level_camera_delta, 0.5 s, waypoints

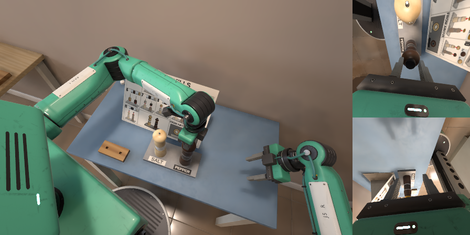R 292 624 193, -50 86 7, -15 0 -99, 60. L 75 598 281, 0 100 -1, 52 1 85, 40. Base. Camera 806, 4 84 54, 100 -4 0

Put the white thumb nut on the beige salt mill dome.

R500500500500500500500 L461476525499484499508 B500500500
